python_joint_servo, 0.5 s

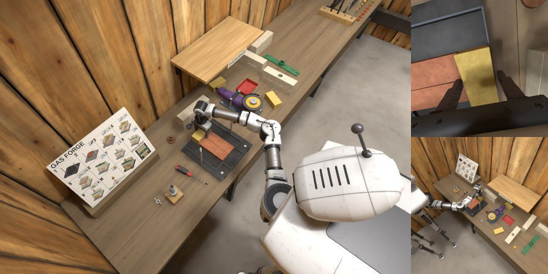R joints 61 90 -94 80 -89 85 -71, 800 -214 62, 1 1 -100, 100 -1 1, 70. Torso joints 651. Base. Camera 275 364 1252, 35 -40 -85, -77 -63 -1
arm.servo_j([1.064, 1.574, -1.641, 1.391, -1.550, 1.488, -1.238])
arm.gripper.move(0.070)
torso.move(0.651)
base.move(0.000, 0.000, 0.000)

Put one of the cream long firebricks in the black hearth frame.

arm.servo_j([1.107, 1.641, -1.583, 1.450, -1.497, 1.537, -1.221])
